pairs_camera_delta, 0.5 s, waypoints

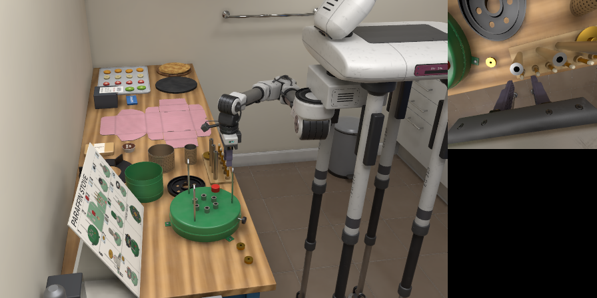R 15 41 1788, -2 88 48, -18 -48 86, 36. Base. Camera 1768, 1 -88 -48

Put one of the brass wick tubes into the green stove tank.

position x=+0 y=+32 z=+17 rotation rx=+0.0 ry=+0.4 rz=+0.2 grip=-11 | base forward=+0 left=+0 turn_left=+0.0
